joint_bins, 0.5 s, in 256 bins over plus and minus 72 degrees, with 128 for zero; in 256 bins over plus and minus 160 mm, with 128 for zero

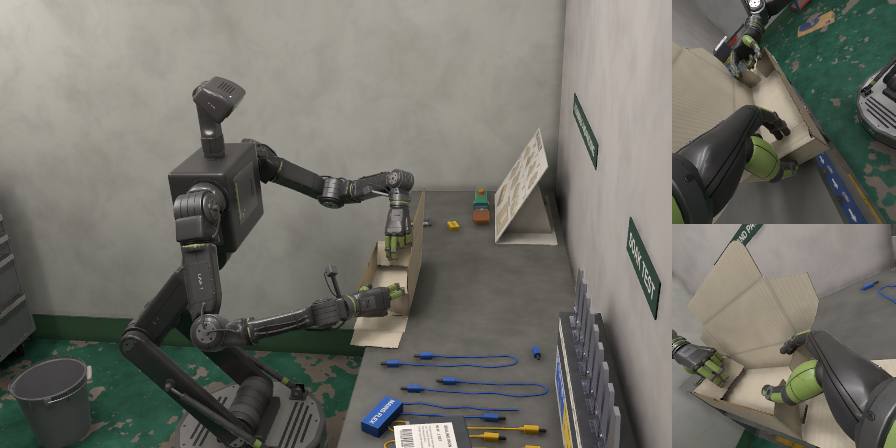R joints 10 33 -10 98 95 -41 13, 505 -146 71, 6 95 -32, 99 -2 12, 63, tips 25 13 125, 23 87 126, 11 93 125, -10 41 59, -21 41 54. L joints 50 27 -37 82 78 -92 -54, 502 127 49, 0 3 -100, 2 100 3, 41, tips 15 -19 124, 24 -74 125, 6 -75 125, -10 -40 63, -21 -39 57. Torso joints 370. Base. Camera 780 -1769 992, -21 89 -40, 98 20 -7

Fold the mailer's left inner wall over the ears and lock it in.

128 128 128 128 128 128 128 191 128 123 127 128 130 127 128 130 128 128 128 130 127 128 129 128 129 128 128 128 128 127 49 128 122 127 128 132 128 128 133 127 128 127 125 128 127 125 128 128 128 128
